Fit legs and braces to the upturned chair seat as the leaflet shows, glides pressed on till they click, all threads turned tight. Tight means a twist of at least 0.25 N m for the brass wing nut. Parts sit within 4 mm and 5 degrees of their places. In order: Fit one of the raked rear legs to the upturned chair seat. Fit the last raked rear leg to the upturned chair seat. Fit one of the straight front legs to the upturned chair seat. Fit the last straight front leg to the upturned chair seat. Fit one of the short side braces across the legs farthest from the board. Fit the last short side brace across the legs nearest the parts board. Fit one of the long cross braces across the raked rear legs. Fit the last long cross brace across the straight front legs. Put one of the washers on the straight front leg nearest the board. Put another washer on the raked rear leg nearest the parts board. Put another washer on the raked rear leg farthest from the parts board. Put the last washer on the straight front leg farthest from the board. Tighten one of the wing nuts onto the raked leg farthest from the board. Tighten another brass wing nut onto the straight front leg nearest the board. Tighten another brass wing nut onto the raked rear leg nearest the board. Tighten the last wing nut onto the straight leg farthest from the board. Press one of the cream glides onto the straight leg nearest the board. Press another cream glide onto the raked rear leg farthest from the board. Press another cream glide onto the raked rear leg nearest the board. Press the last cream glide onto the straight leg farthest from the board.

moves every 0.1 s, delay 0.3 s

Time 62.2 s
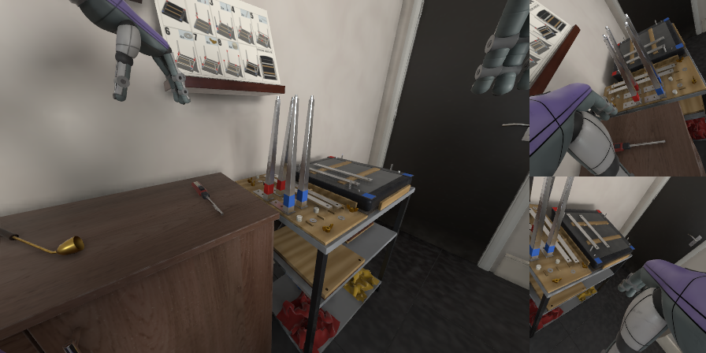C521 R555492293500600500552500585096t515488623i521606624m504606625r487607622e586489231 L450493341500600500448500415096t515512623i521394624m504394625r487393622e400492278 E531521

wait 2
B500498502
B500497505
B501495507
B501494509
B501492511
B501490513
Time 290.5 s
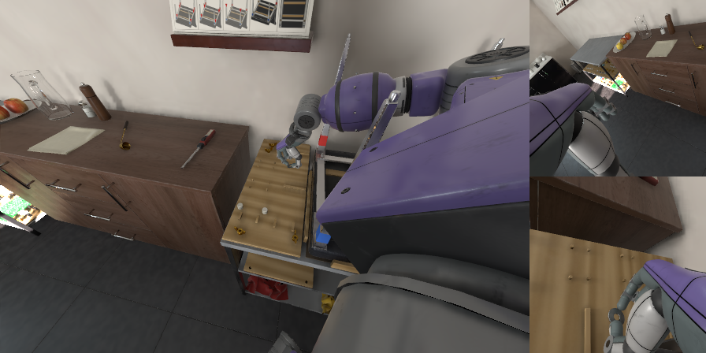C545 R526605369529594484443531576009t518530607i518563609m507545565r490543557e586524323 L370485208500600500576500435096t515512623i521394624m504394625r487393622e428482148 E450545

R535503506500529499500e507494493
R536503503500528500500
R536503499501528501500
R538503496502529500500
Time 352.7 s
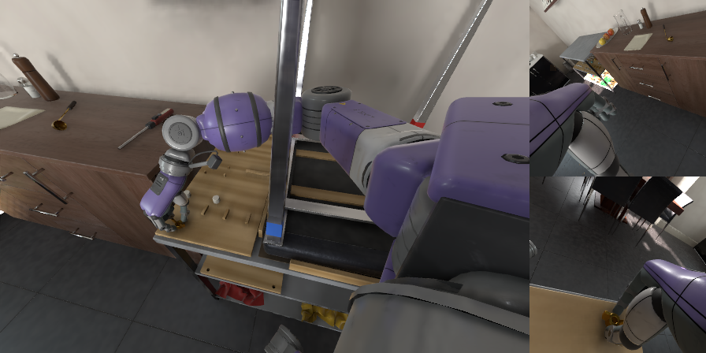C545 R447596308500600500440500420006t515531624i515562626m506543574r490540566e532541339 L376485203500600500576500435096t515512623i521394624m504394625r487393622e430484143 E450545

Rt501511496i502488495m500500497r500500497
Rt502513496m500500497r500500497
Rt502513496m500500497r500500497
Ri502489497m500500497r500500497
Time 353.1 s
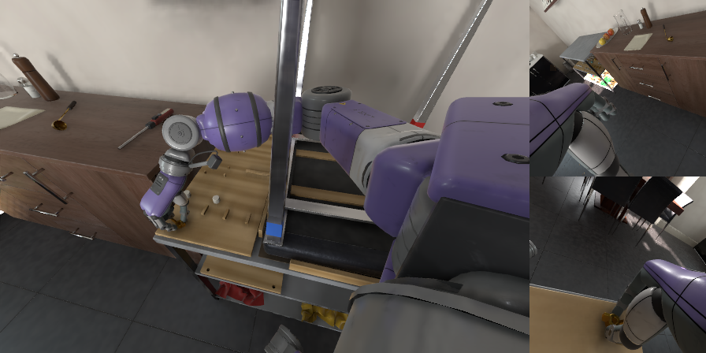C545 R447596308500600500440500420005t515531624i516559625m506544573r490540565e532541339 L376485203500600500576500435096t515512623i521394624m504394625r487393622e430484143 E450545

Rm500500497r500500497
Rm500500497r500500497
hold
Rm500500497r500501497
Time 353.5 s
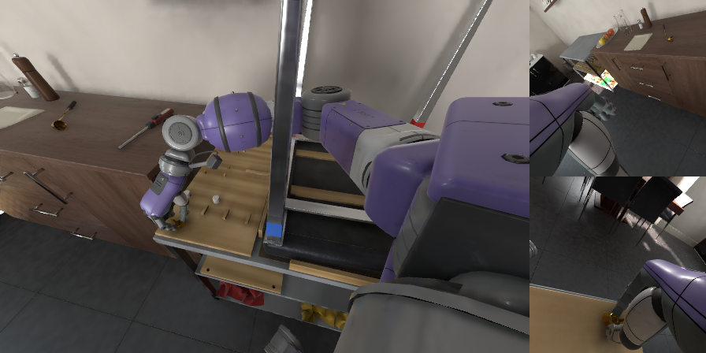C545 R447596308500600500440500420004t515533624i516559625m506544569r490540561e532541339 L376485203500600500576500435096t515512623i521394624m504394625r487393622e430484143 E450545

hold
R500497500m500500497
R500490500m500501498r500501499
R503486501
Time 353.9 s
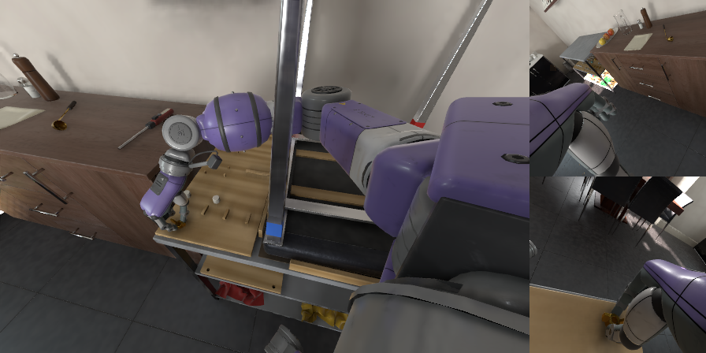C545 R447596308500600500440500420004t515533624i516559625m507544566r490541558e532541339 L376485203500600500576500435096t515512623i521394624m504394625r487393622e430484143 E450545

R509486502
R518487504500499500500
R529488507500498500500
R540486509500496500500t503512497m500500499r500501499e537489500
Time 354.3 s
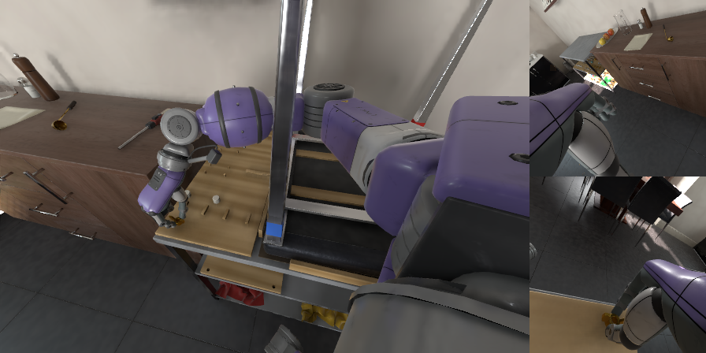C545 R448592308500600500440500420004t515533624i516559625m507545564r490542556e532540339 L376485203500600500576500435096t515512623i521394624m504394625r487393622e430484143 E450545

R550483509500494499500
R556477509500493499500
R560474507499492499500
R560473506499493500500
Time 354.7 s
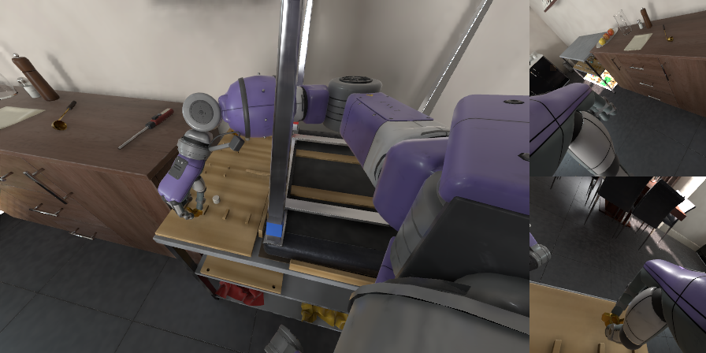C545 R462586311499600500443500418004t515533624i516559626m507545563r490543556e544537340 L376485203500600500576500435096t515512623i521394624m504394625r487393622e430484143 E450545

R558475505500495499500
R552479505500497499500
R542485504499498499500
R533489503499498499500
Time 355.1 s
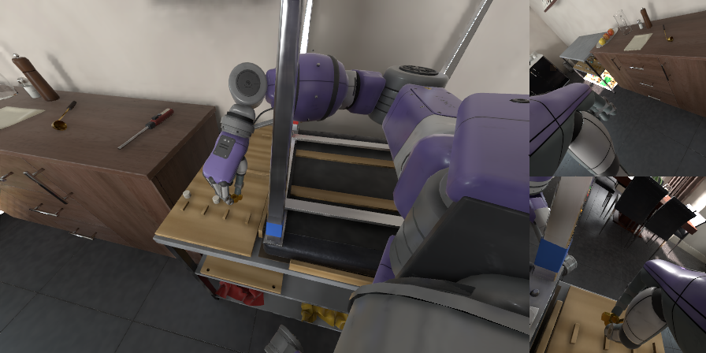C545 R486576314499600500451500413004t516533624i516559626m507545563r490543555e566532335 L376486203500600500576500435096t515512623i521394624m504394625r487393622e430484143 E450545

R523494502
R513497502
hold
hold
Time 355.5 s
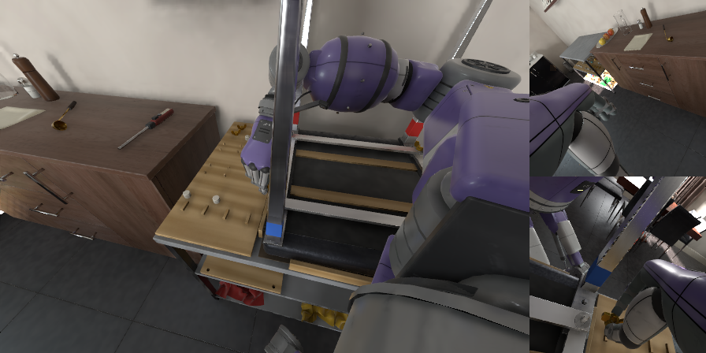C545 R503570315499600500454500411004t516533624i516559626m507545563r490543555e582528327 L376485203500600500576500435096t515512623i521394624m504394625r487393622e430484143 E450545

hold
hold
R504502497
R508504494
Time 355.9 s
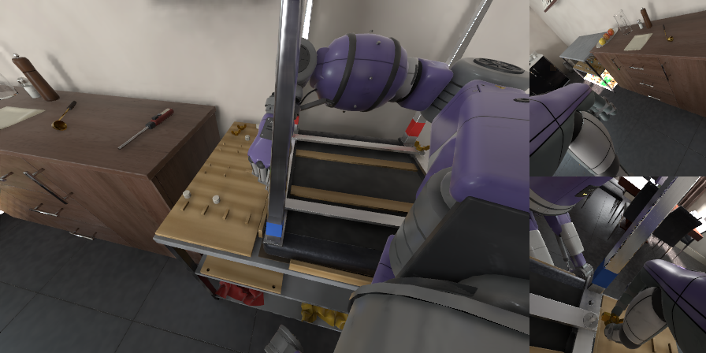C545 R505569316500600500454500411004t516533624i516559626m507545563r490543555e584527325 L376486203500600500576500435096t515512623i521394624m504394625r487393622e430484143 E450545

R509505493
R508505493
R505505496
R503504499
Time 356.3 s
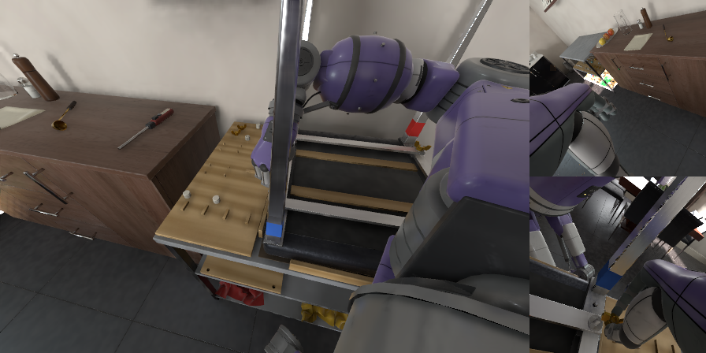C545 R507571314500600500454500411004t516533624i516559626m507545563r490543555e586527324 L376485203500600500576500435096t515512623i521394624m504394625r487393622e430484143 E450545

R501502500
R500501500
hold
hold
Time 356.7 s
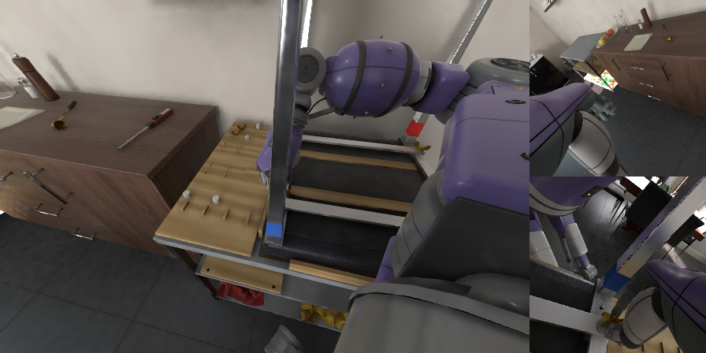C545 R509572313500600500454500411004t516533624i516559626m507545563r490543555e588527322 L376485203500600500576500435096t515512623i521394624m504394625r487393622e430484143 E450545

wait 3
R500501500
R500502500
R500502500
hold
R500501499
hold
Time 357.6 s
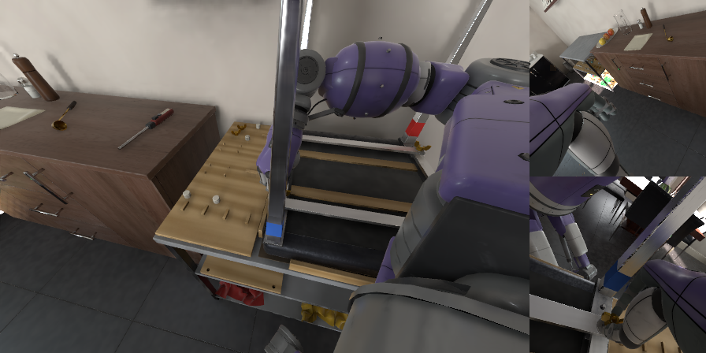C545 R509573313500600500454500411004t516533624i516559626m507545563r490543555e588527322 L376485203500600500576500435096t515512623i521394624m504394625r487393622e430484143 E450545

R500501500
R500502500
R500502500
R500502500
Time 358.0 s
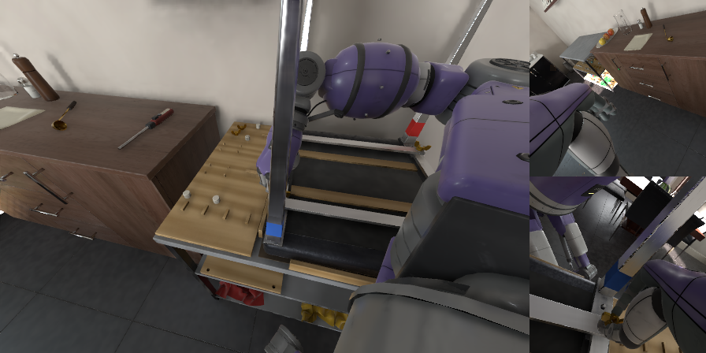C545 R509573312500600500454500411004t516533624i516559626m507545563r490543555e588527322 L376485203500600500576500435096t515512623i521394624m504394625r487393622e430484143 E450545

R500503501
R500504500
R500505500
R500505500
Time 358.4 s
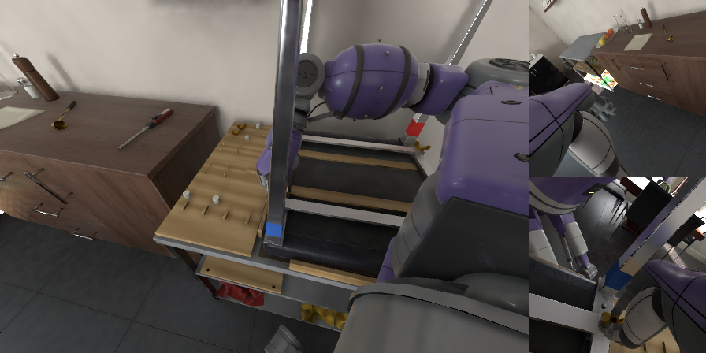C545 R509574312500600500454500411004t516533624i516559626m507545563r490543555e588527322 L376485203500600500576500435096t515512623i521394624m504394625r487393622e430484143 E450545

hold
R500499500
hold
hold
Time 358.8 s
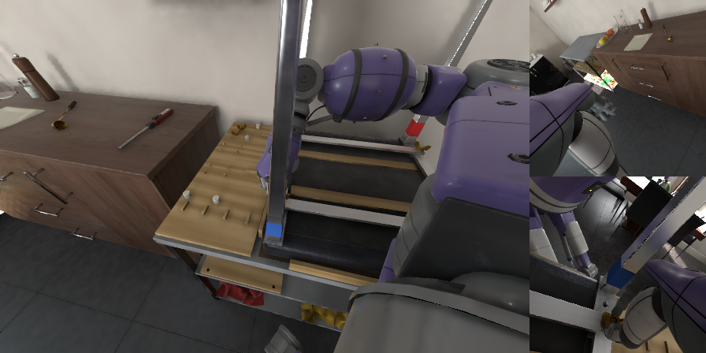C545 R509576312500600500454500411004t516533624i516559625m507545563r490543555e588527322 L376485203500600500576500435096t515512623i521394624m504394625r487393622e430484143 E450545

hold
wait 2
R500497500t501507498i501493498
R501495500t500501500i500499500
R501495500501500500500t500499500i500501500
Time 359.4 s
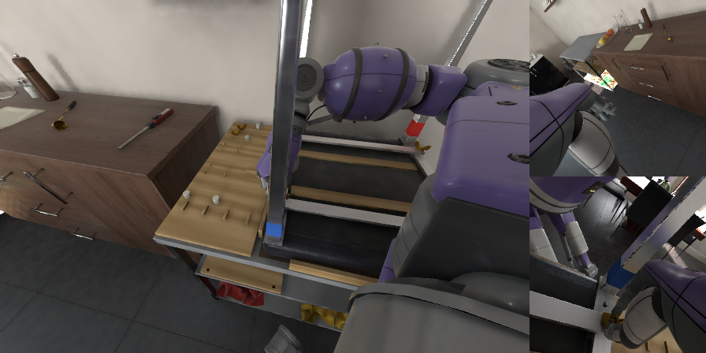C545 R509576312500600500454500411004t516533624i516559626m507545563r490543555e588527322 L376485203500600500576500435096t515512623i521394624m504394625r487393622e430484143 E450545

Rt500498500i500501500
R498499502t500497500i500501500
R497500504t500497500i500502500
R495501508t500493500i500508499m500500502r500499503
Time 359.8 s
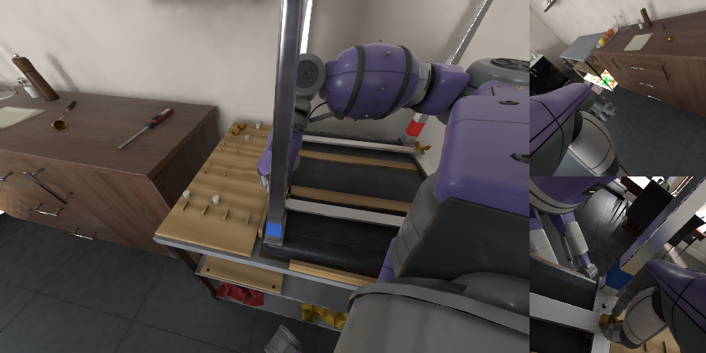C545 R509574312500600500454500411006t516532624i516561626m507545563r490543555e589527322 L376485203500600500576500435096t515512623i521394624m504394625r487393622e430484143 E450545

R496501513t499488500i499514499m500499507r500497506
R499500518t499484500i499518499m500500507r500498508
R503500521t499487500i499514500m500500506
R508500521t500492500m500500505r500500504
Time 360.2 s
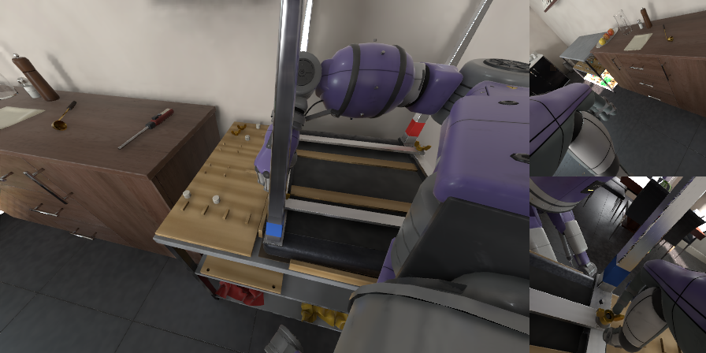C545 R508574315500600500454500411015t516526624i516567625m507545564r490542557e587527323 L376485203500600500576500435096t515512623i521394624m504394625r487393622e430484143 E450545

R511500518i500501500
R515500512r500500502
R518500505i500496500m500500501
R518500498i501494501
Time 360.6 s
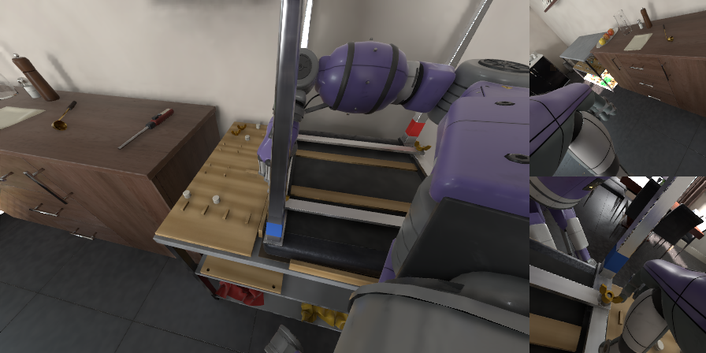C545 R510574323500600500454500411039t515511624i515587625m507544573r490540565e586527324 L376486203500600500576500435096t515512623i521394624m504394625r487393622e430484143 E450545

R516501491
R511501485i502494501
R505501481
R498501481
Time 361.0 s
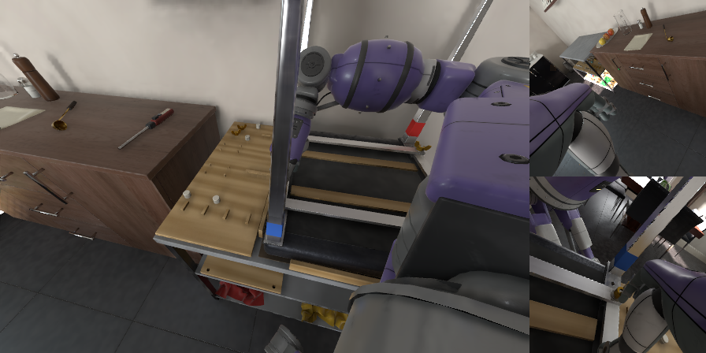C545 R516574325500600501453500411039t515510624i514585625m507544574r490541566e591526320 L376486203500600500576500435096t515512623i521394624m504394625r487393622e430484143 E450545

R491501484i501503500
R486501490i501505500
R482500496i500507499
R482500503i500508499
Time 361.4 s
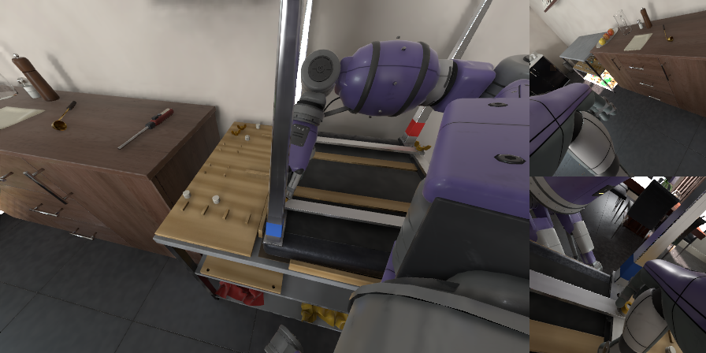C545 R517574318500600501454501411035t515510624i515577626m507544574r490541566e594525317 L376485203500600500576500435096t515512623i521394624m504394625r487393622e430484143 E450545

R484500510i499507499
R490500515i498505500
R496500518i498502500
R503500517i498499500
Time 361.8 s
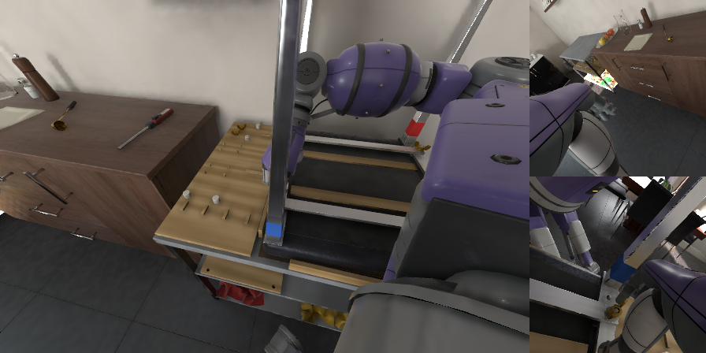C545 R511575317500600500454500411038t515510624i517583625m507544574r490541566e589526321 L376485203500600500576500435096t515512623i521394624m504394625r487393622e430484143 E450545

R509500515i498497500
R514500510i499494500
R517500504i500493501
R518501497i501491501
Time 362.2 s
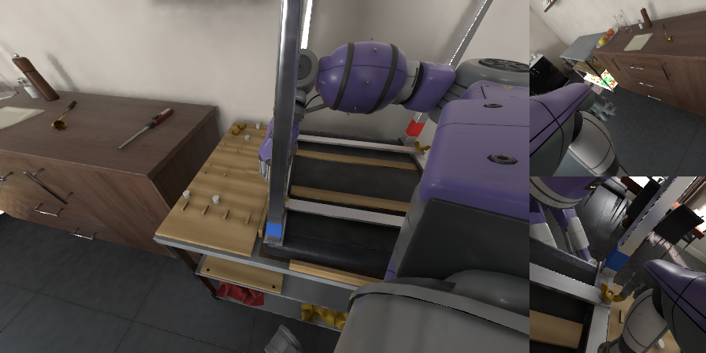C545 R510575324500600500454500411042t515510624i515590625m507544574r490541566e586527323 L376486203500600500576500435096t515512623i521394624m504394625r487393622e430484143 E450545

R516501491i502491501
R511501485i502493500e511500490
R505501482i502497500
R498500482i502501500
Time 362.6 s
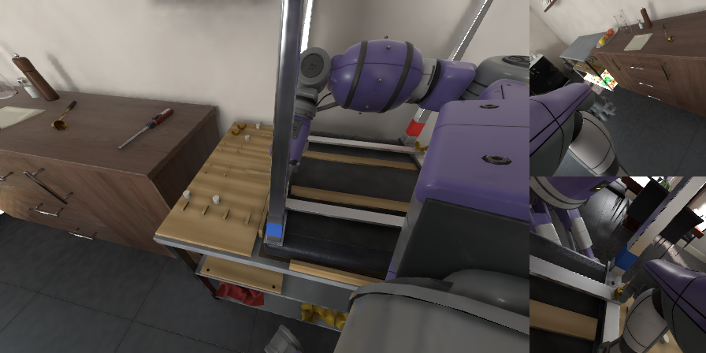C545 R516575324500600501454500411039t515510624i513584625m507544574r490541566e591526320 L376486203500600500576500435096t515512623i521394624m504394625r487393622e430484143 E450545

R491501484i501503500
R485501489i501506500
R483501496i500507500
R482500503i500508500
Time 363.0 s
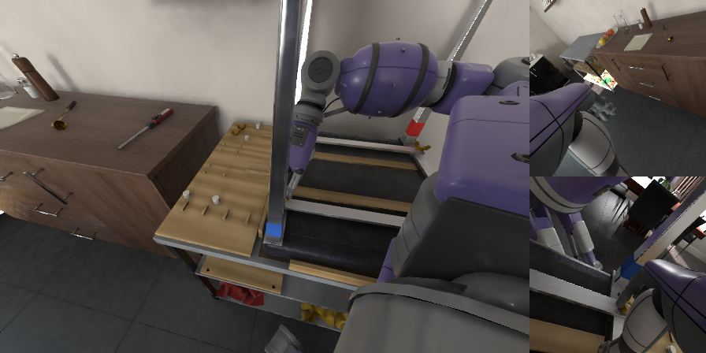C545 R517575318500600501454501411035t515510624i515576625m507544574r490541566e594525317 L376485203500600500576500435096t515512623i521394624m504394625r487393622e430484143 E450545

R484500510i499507500
R489500515i498506500
R496500518
R503500518i498499500
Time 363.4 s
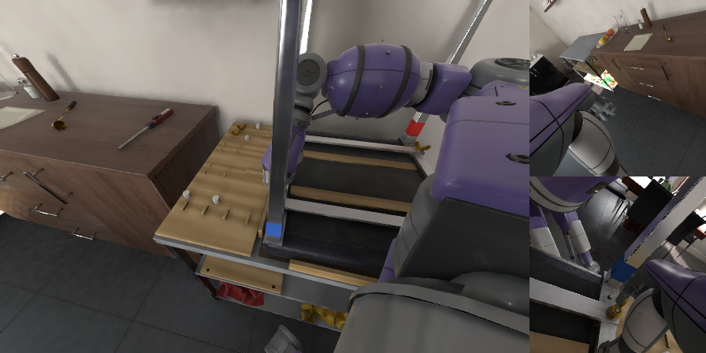C545 R511575317500600500454500411038t515510624i517583625m507544574r490541566e589526321 L376485203500600500576500435096t515512623i521394624m504394625r487393622e430484143 E450545

R509500515i498497500
R514500510i499495500
R517500504i500493501
R518500497i501492501
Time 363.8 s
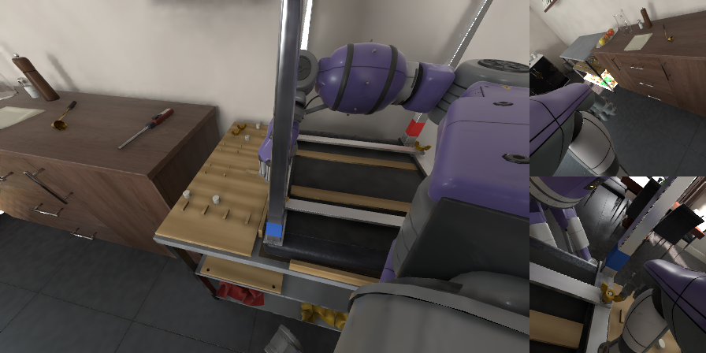C545 R510575324500600500454500411042t515510624i515590625m507544574r490541566e586527324 L376485203500600500576500435096t515512623i521394624m504394625r487393622e430484143 E450545

R516501490i502491501
R511501485i502493500
R505501482i502496500
R497501482i502500500
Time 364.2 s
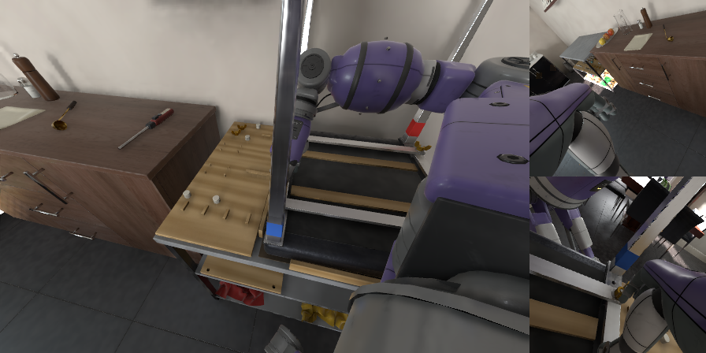C545 R516575325500600501454500411039t515510624i513585626m507544574r490541566e591526320 L376486203500600500576500435096t515512623i521394624m504394625r487393622e430484143 E450545

R491501484i502503500
R486501489i501506500
R483500496i500508500
R482500503i499508500
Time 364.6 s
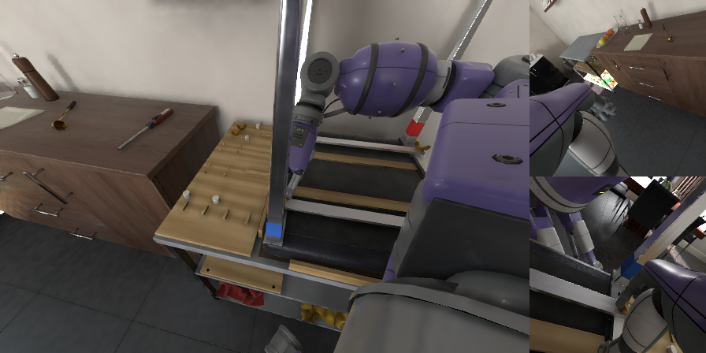C545 R517575318500600501454501411034t515510624i515576625m507544574r490541566e594525317 L376485203500600500576500435096t515512623i521394624m504394625r487393622e430484143 E450545

R484500510i498507500
R489500515
R495500518i498502500
R503500518
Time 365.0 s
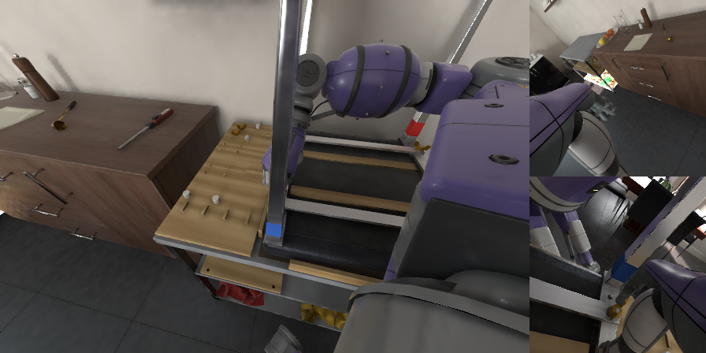C545 R511575317500600500454500411038t515510624i517583626m507544574r490541566e589526321 L376485203500600500576500435096t515512623i521394624m504394625r487393622e430484143 E450545

R508500515i499497500
R507500509i499495500
R503500504i500493500
Ri500492500
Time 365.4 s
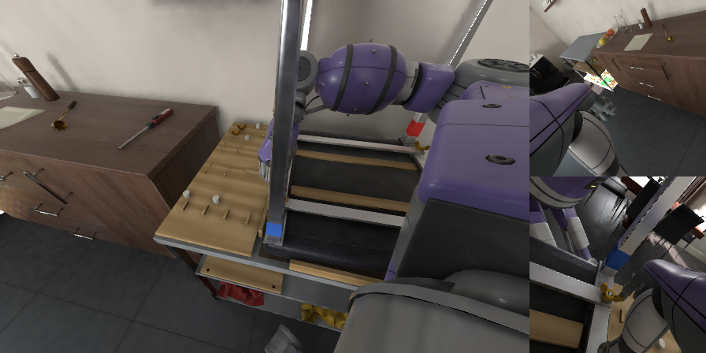C545 R510575324500600500454500411042t515510624i515590625m507544574r490541566e586527324 L376485203500600500576500435096t515512623i521394624m504394625r487393622e430484143 E450545

Ri501492500
Ri501493500
Ri501494500
Ri501495500
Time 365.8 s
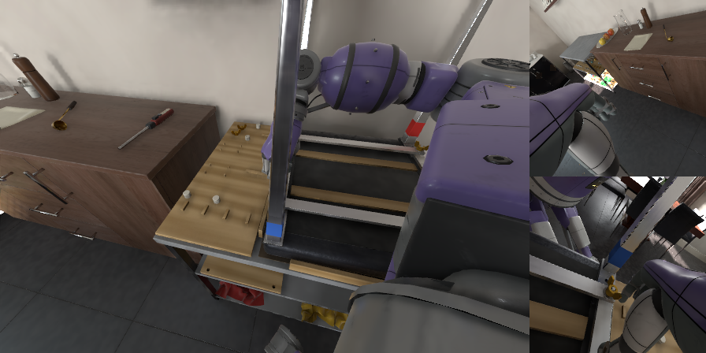C545 R511575325500600500454500411040t515510624i514586625m507544574r490541566e587527323 L376485203500600500576500435096t515512623i521394624m504394625r487393622e430484143 E450545

hold
R505501500i501497500
R512501501
R516500498i502498500
